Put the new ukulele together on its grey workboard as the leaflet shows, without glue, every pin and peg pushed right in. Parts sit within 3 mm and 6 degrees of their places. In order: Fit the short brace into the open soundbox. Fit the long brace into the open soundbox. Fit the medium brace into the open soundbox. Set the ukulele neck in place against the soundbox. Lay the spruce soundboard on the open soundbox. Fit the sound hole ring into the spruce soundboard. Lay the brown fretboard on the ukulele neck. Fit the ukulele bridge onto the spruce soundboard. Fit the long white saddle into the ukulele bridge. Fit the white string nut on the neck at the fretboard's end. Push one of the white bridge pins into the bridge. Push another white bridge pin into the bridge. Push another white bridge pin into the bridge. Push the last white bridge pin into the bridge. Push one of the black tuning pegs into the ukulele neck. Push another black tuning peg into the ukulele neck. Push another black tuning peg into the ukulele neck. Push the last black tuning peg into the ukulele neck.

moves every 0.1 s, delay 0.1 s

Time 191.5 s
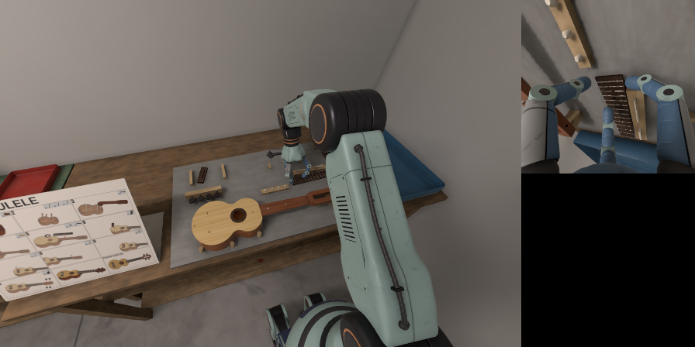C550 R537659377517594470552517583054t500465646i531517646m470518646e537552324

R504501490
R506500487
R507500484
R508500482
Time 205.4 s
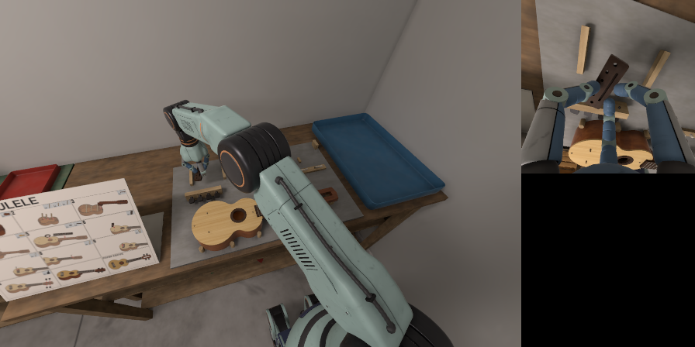C550 R443645371499600501600501501021t500478646i514510645m487510645e500552307

R519496445499492500500
R520496445499493500500
R519496445499493499500
R519497446499493499500
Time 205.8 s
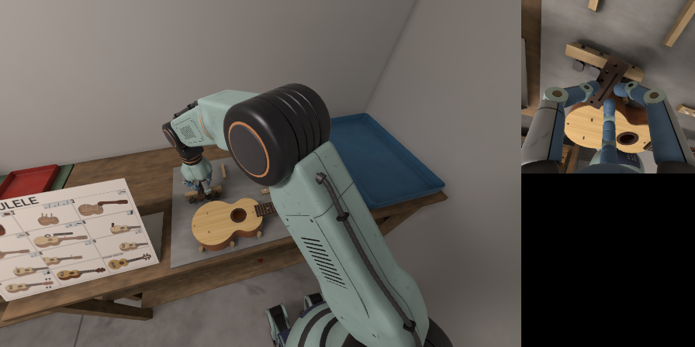C550 R451643347499600501599501512021t500478646i514510645m487510645e507533294

R518497450499493499500
R515497457499494499500
R511498467499495500500
R507499478499497500500
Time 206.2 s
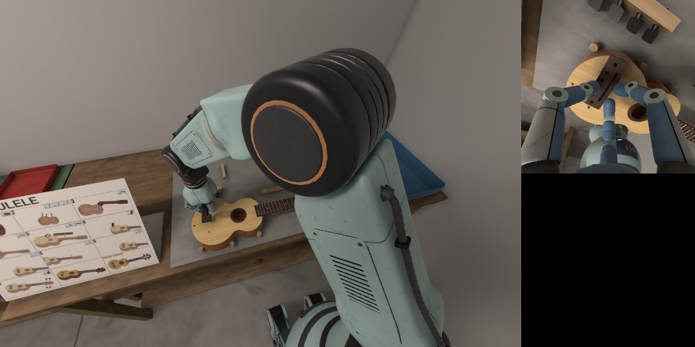C550 R457642328500600501598500521021t500478646i514510645m487510645e513525286

R504500488
hold
hold
R501503501500500502500
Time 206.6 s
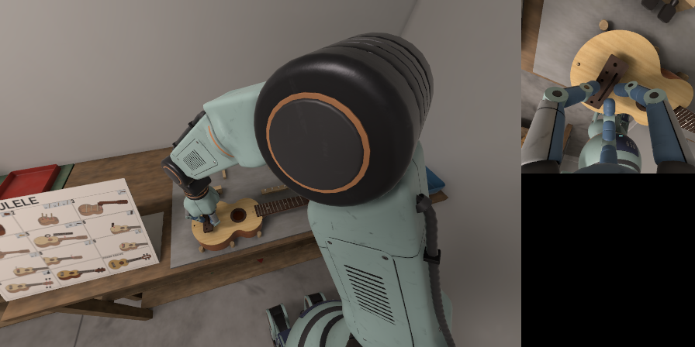C550 R459641322500600500597500524021t500478646i514510645m487510645e515523283

R501505500500500504500
R502505500500500505500
R501505500500499504500
R501506500500499503500
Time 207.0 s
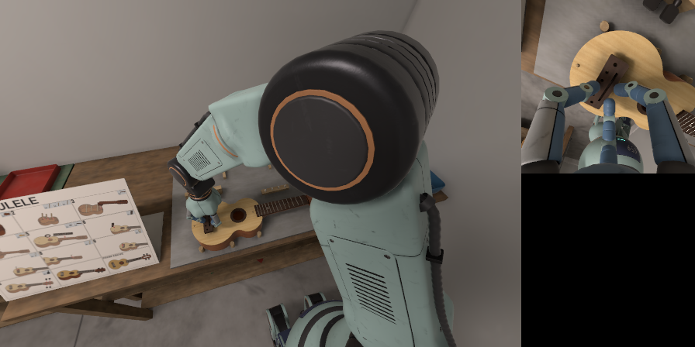C550 R460643322494600500597506524021t500478646i514510645m487510645e516522283

R500506500500500501500
R500506500
R500505500
R500503500
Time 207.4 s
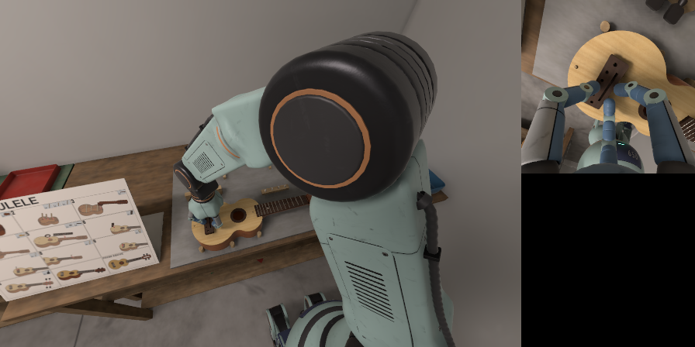C550 R460646322493600500597507525021t500478646i514510645m487510645e515523284

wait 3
Rt500503499i500498500m499498500
Rt500499500i504501501m495501501
Rt500495500i509504501m490503502
Rt500493500i510504501m489504501
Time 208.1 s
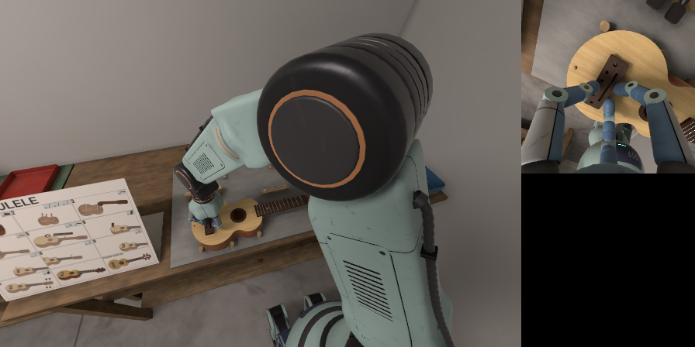C550 R460646322493600500597507525023t500478646i516510646m485510645e515523284

Rt500493501m492504501
Rt500494501
Rt500498500
Rt500501500
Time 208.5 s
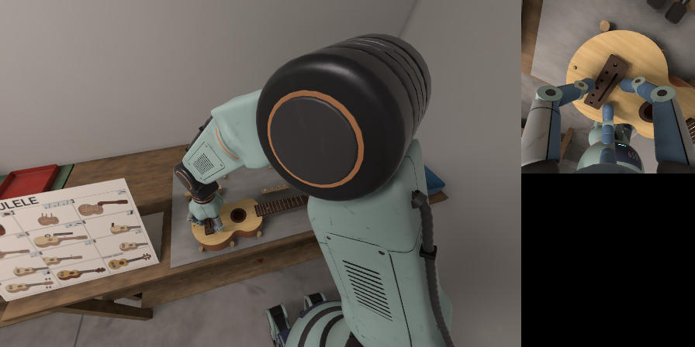C550 R460646322493600500597507525041t500471647i524514646m475514646e515523284

hold
Rt500501500
R500498500
R500495500
R500493500
R500492500
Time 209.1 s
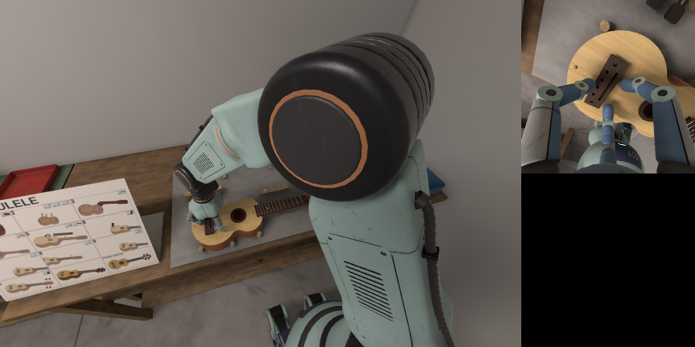C550 R460645322493600500597507525041t500472647i524514646m475514646e516522283

R500494500
hold
hold
R500500500
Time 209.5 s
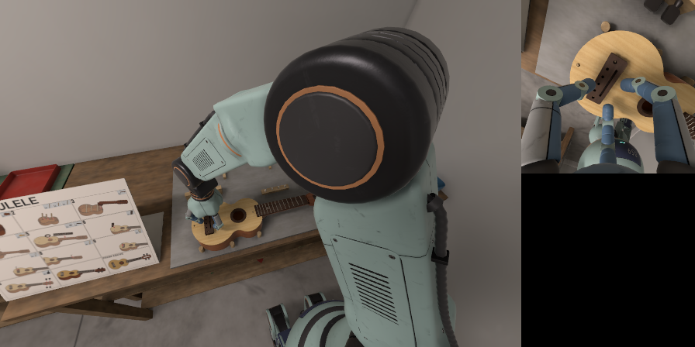C550 R460643322493600500597507525041t500472647i524514646m475514646e517522283

hold
Rt500497501i503502501m498501501
Rt500484504i514508504m487508504
Rt500465504i530517504m472516504
Rt500456499i538522500m465521500
Rt500465496i532519496m467519496
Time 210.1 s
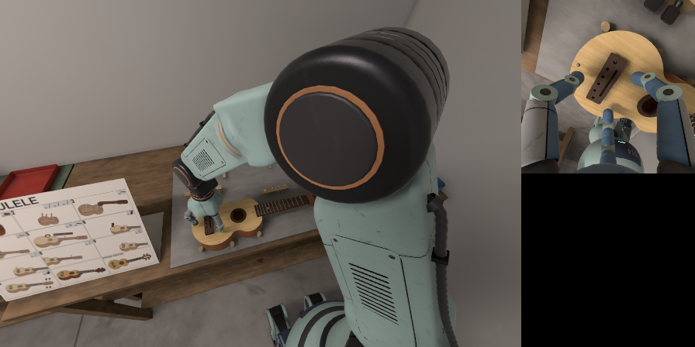C550 R460643322493600500597507525088t500446651i545526651m456525651e517522283

Ri520512495
Rt500492498i509505497
hold
hold
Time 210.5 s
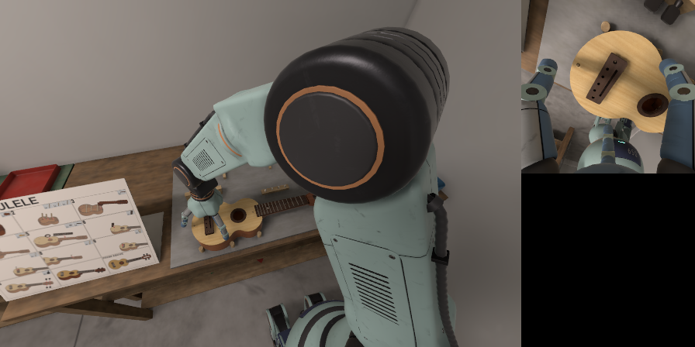C550 R460643322493600500597507525142t500418647i571541647m430540647e517522283

hold
R503500502500499500500t500513500i490494500m510494500
R506500504500497500500
R509500507500495500500t500510499i491495499m509495499
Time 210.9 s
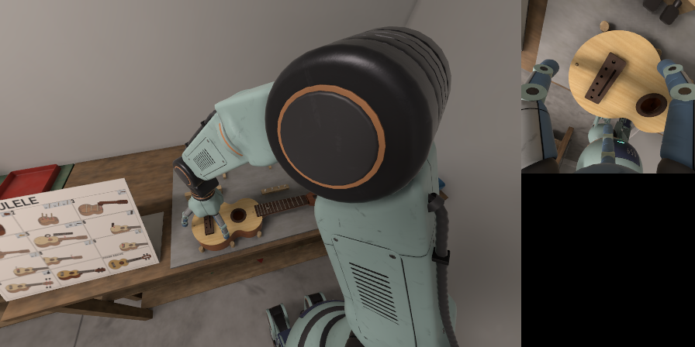C550 R461643322493600500596507526133t500426647i565537647m436537647e517522283

R512500509501494500500t500506499i491495499m509495499
R515500512501492499500t500505500i490494500m510494500
R518500515501490499500t500506500i489494500m511494500
R521500517501489499500t500506500i489494500m511494500
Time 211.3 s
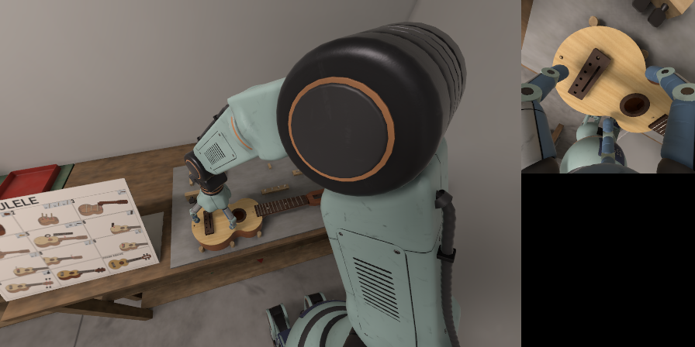C550 R466643327493600500593506536109t500435647i553530646m448530647e519521284

R524500519501487499500t500507500i489494500m510494500
R525500520501487499500t500508500i489494499m510494499
R525500520501487499500t500509500i489494495m510494495
R526499520501486499500t500509500i490494491m510494491
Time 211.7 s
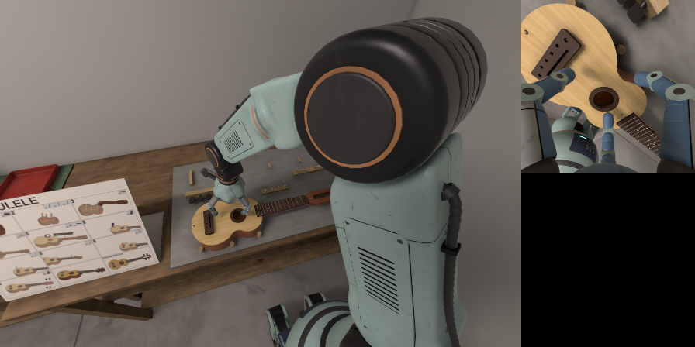C550 R478643336494600500583505556079t500446647i538522645m462522645e524521287

R526499520501486499500t500509500i489493488m511493488
R525500520501487499500t500511495i490494491m510494491
R525501520501487499500t500512492i491495495m509495495
R525500520501487499500t500512489i492495498m509495498
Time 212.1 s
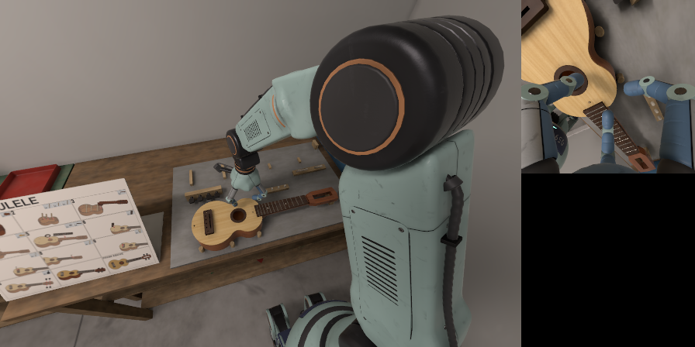C550 R490643345495600500570504572049t500460642i525514633m475514633e528521290

R525500520501487499500t500513490i495497499m505497499
R526500520501487499500t500510494i495497500m505497500
R526500520501486499500t500507497
R525500520501486499500t500505499
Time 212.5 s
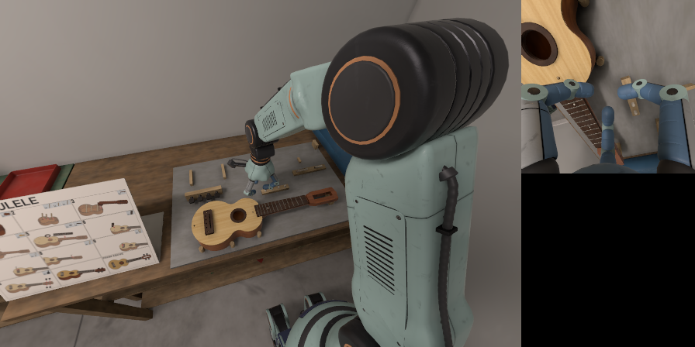C550 R501643354496600500553503585030t500473633i518510633m482510633e531523293

R525500521501487499500t500504500
R525499520501487499500t500505500
R526499520501487498500t500503499i497499498m503499498
R526500520501487498500t500503500i500501500m501500500
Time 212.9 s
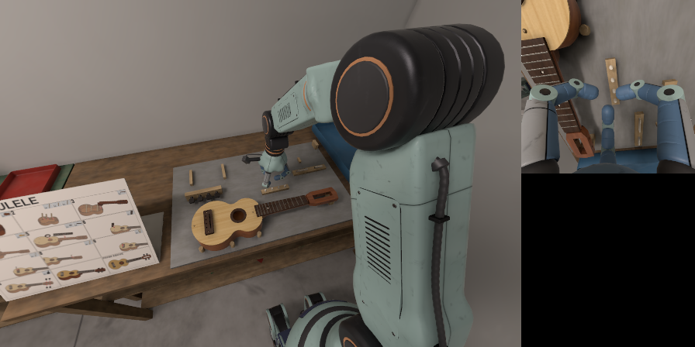C550 R513642363497600500535501594024t500479632i517510632m483510632e535525298

R525500520500486499500t500501500i498499499m503499499
R525500520500486499500t500501501i501500501m499501501
R525500520501487499500
R525500520501487499500
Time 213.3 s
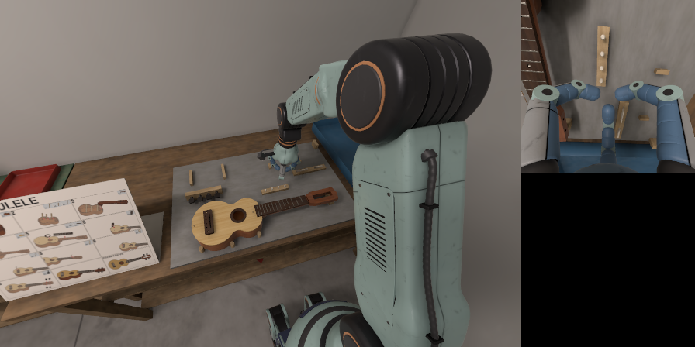C550 R524642372498600500515501599023t500480633i516509632m484510632e538527302

R525500520501487499500m499500500
R526500521500487499500
R526500521500487499500
R525501520501486499500
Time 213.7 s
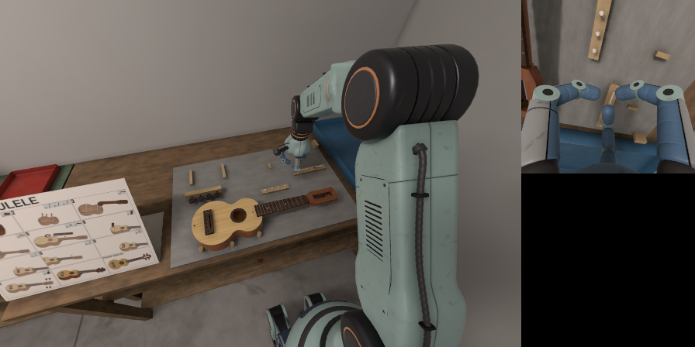C550 R534643380498600499497501600023t500480633i517510633m483510633e541530307

R524504519501487499500
R521511517500489499500
R517518514500491499500
R510522509501495499500
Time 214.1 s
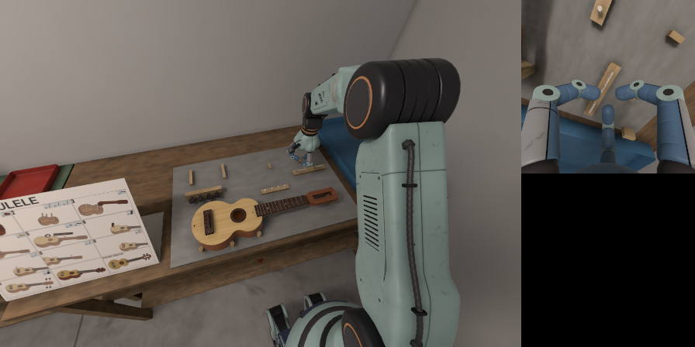C550 R545647388499600499477501597023t500480633i517510633m483510633e546537314

R504522504501498499500
R501518501
R500515500
R500511500
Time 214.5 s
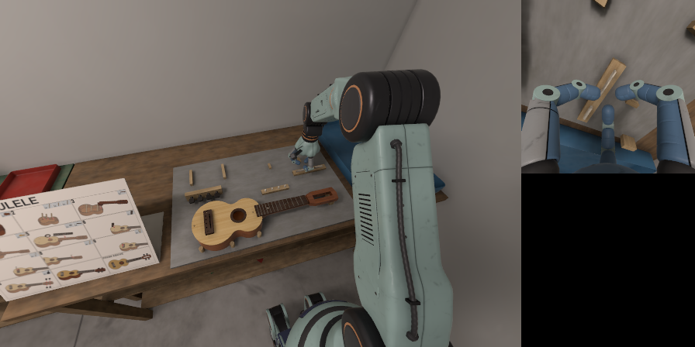C550 R546655389500600500475500597023t500480633i517510633m483510633e546541317

R500507500
R500504499
hold
R500500500
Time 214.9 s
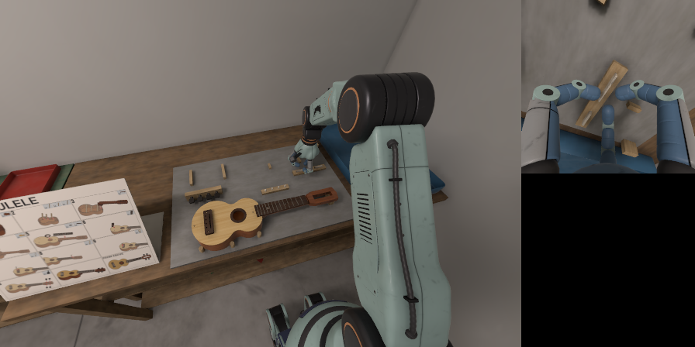C550 R546657389500600500475500597023t500480633i517510633m483510633e546542318

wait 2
R500505501
R500510501
R500511501
R500509501
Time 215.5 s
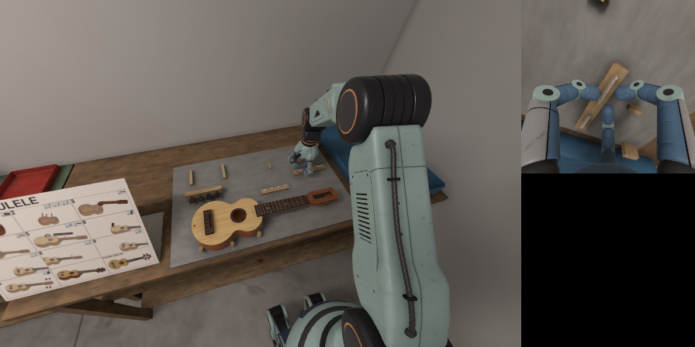C550 R546660389500600500475500597023t500480633i517510633m483510633e546544319

R500505500
hold
hold
Rt500505500i496498500m504498500
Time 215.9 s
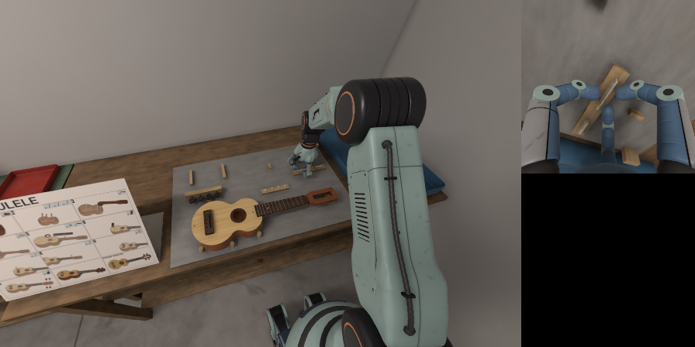C550 R546662389500600500475500597023t500480633i517510633m483510633e546545320

hold
Rt500505500i495497500m504497500
Rt500504500i495497500m504497500
Rt500504500i495497500m504497500
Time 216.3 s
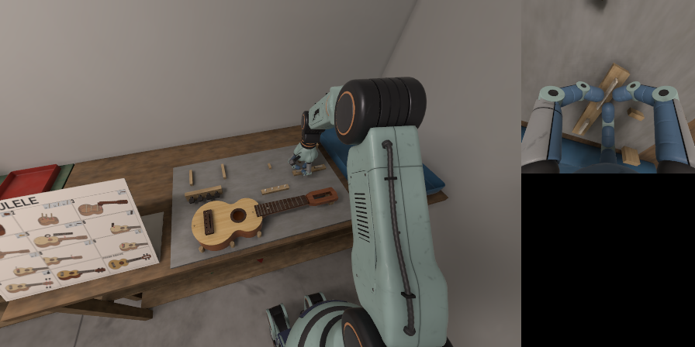C550 R546662389500600500475500597012t500486633i512507633m487507633e546545320

Rt500504500i495497500m505498500
Rt500505500i495497500m505498500
Rt500505500i495497500m505498500
Rt500499500i500500499m505497500
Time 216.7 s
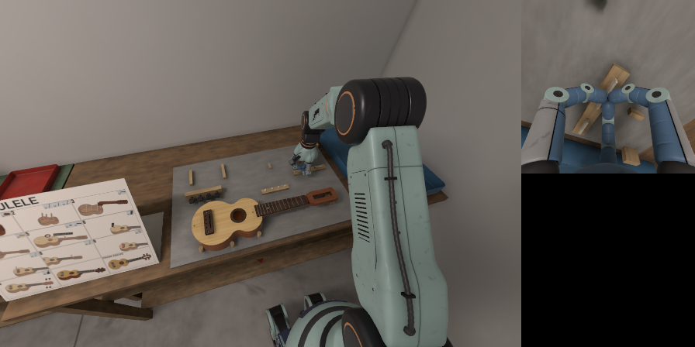C550 R546662389500600500475500597003t500490633i507505634m492505633e546545320

Rt500502498i497497497m502498498
Rt500504496i495496495m504497495
Rt500505497
R500499500
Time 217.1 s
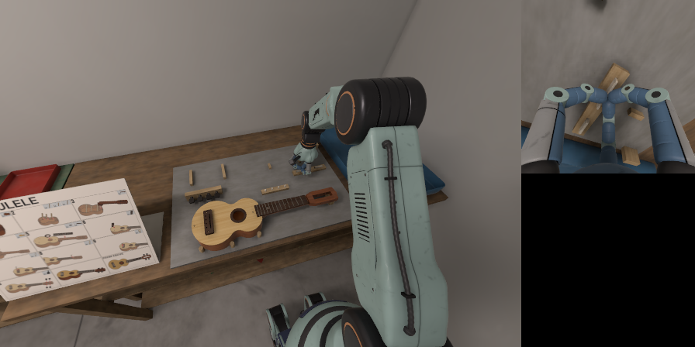C550 R546662389500600500475500597002t500490633i507505633m494505633e546545320

R500492500
R498484499500499500500
R492475493500495500500i495496496
R483470487500491500500
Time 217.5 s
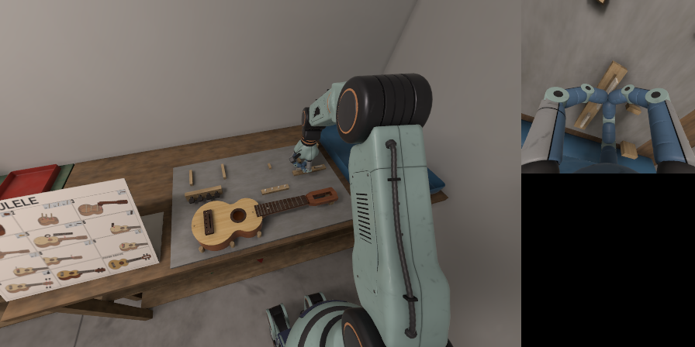C550 R545657389500600500474500596001t500491633i506505633m494505632e546543319

R472477478500486500500
R463489471499482500500
R460495469499480500500
R459497469500479500500
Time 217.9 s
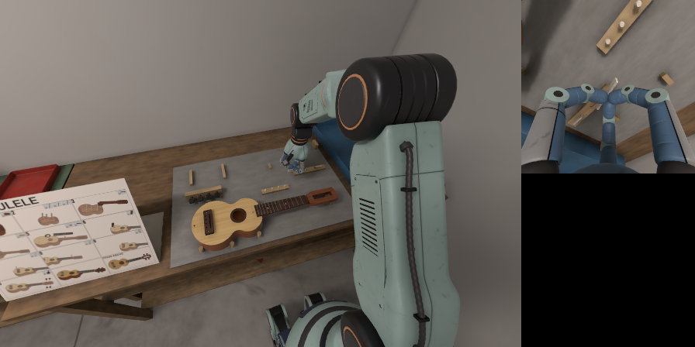C550 R530649377500600500449500586001t500491633i506505633m494505632e539532308

R459498468500479500500
R459498469499479500500
R459498469499479501500
R460498469499479501500
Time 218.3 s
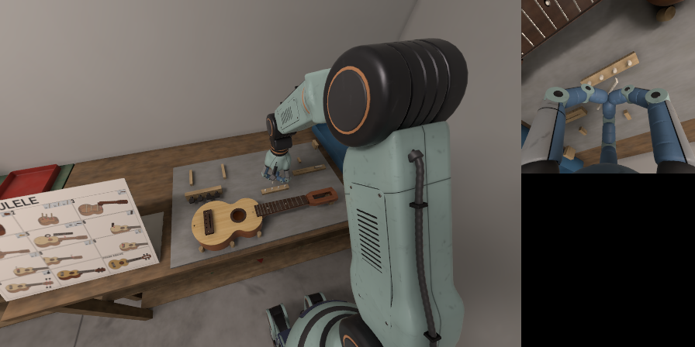C550 R511648363500600501424500565001t500491633i506505633m494505632e533527300

R460498469499479500500
R459498469500480500500
R459499468500479501500
R459498469499479501500
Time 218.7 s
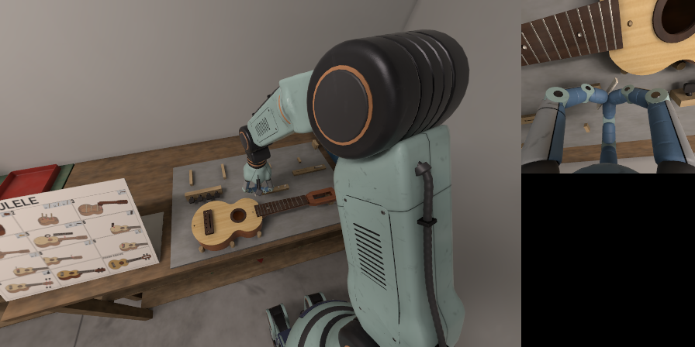C550 R493647349500600501407500537001t500491633i506505633m494505632e526524294

R460497470499480500500
R460498469499479500500
R459498468499479501500
R459498469500480501500
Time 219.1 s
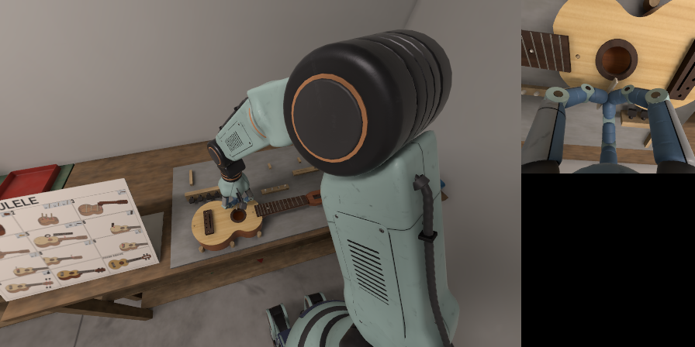C550 R475646335500600500400500506001t500491633i506505633m494505632e520524289

R461498471500481500500
R464498472499481500500
R473499479499486501500
R483499486500491501500
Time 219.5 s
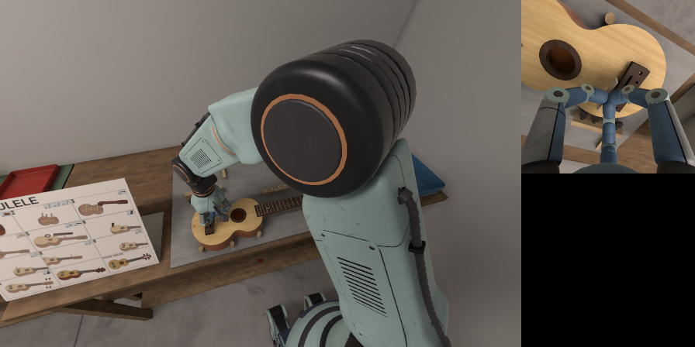C550 R461645325501600500402501481001t500491633i506505633m494505632e514524286

R491499494
R497500498
R500501500499500500500
hold
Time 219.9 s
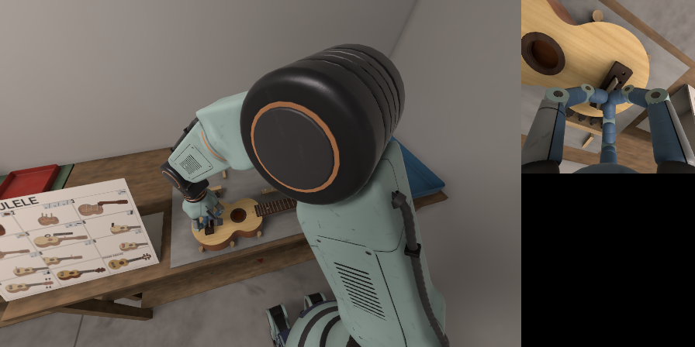C550 R457645322500600500403500475001t500491633i506505633m494505632e512525285

hold
R500501501499500503500
R501503501499500505500
R501503502499501505500
